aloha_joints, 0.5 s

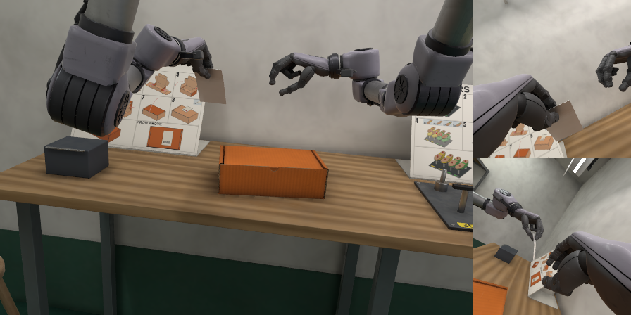R joints 21 2 68 -99 74 96, 543 -21 246, 15 66 -74, 26 70 67, 21, tips 15 28 124, 22 65 125, 5 65 125, -11 40 66, -27 37 60. L joints -4 17 102 -109 28 136, 529 168 270, 58 -40 -71, -71 18 -68, 0, tips 15 -41 123, 21 -52 125, 5 -54 124, -12 -43 56, -28 -40 51. Torso joints 602. Base. Camera -531 155 371, 95 -7 -29, -5 -100 6
[-0.071, 0.300, 1.779, -1.901, 0.480, 2.381, 0.00, 0.015, -0.041, 0.123, 0.021, -0.052, 0.125, 0.005, -0.054, 0.124, -0.012, -0.043, 0.056, -0.028, -0.040, 0.051, 0.367, 0.030, 1.184, -1.734, 1.299, 1.671, 0.22, 0.015, 0.028, 0.124, 0.022, 0.065, 0.125, 0.005, 0.065, 0.125, -0.011, 0.040, 0.066, -0.027, 0.037, 0.060, 0.602, 0.000, 0.000, 0.000]

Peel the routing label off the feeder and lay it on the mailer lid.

[0.006, 0.050, 1.817, -2.248, 0.625, 2.518, 0.00, 0.016, -0.049, 0.120, 0.020, -0.046, 0.122, 0.005, -0.051, 0.123, -0.012, -0.043, 0.056, -0.027, -0.039, 0.051, 0.365, 0.029, 1.185, -1.734, 1.298, 1.671, 0.22, 0.015, 0.028, 0.125, 0.022, 0.065, 0.126, 0.005, 0.064, 0.125, -0.011, 0.040, 0.067, -0.027, 0.037, 0.060, 0.602, 0.000, 0.000, 0.000]
